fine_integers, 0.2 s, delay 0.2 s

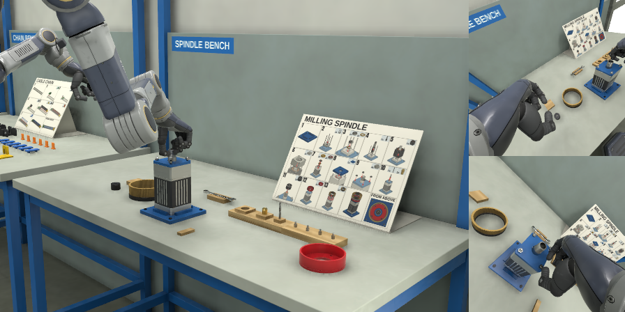R 484 -33 1032, 0 0 -100, 99 15 -1, 7, tips 18 31 107, 18 63 108, 6 44 74, -10 40 66, -22 39 60. L 462 352 1152, -8 -33 -94, -97 25 -1, 8, tips 18 -30 106, 18 -64 108, 6 -43 74, -10 -40 66, -21 -39 59. Base. Camera -478 -1222 1382, 70 68 -22, 70 -71 1
48368,-3258,103233,-20494,-23784,76,674,1753,3136,10657,1804,6251,10764,648,4369,7431,-956,4030,6623,-2155,3922,5995,46220,35206,115186,17438,-22625,3109,847,1757,-3033,10640,1782,-6411,10820,596,-4348,7403,-988,-3990,6604,-2112,-3905,5934,0,0,0

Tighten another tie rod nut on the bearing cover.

47982,-3248,101093,-20515,-23801,-12,679,1763,3154,10655,1798,6242,10766,640,4397,7364,-962,3980,6571,-2091,3913,5916,46203,35212,115192,17436,-22628,3113,861,1765,-3059,10676,1727,-6421,10813,582,-4395,7395,-1020,-4026,6536,-2117,-3882,5940,0,-13,0
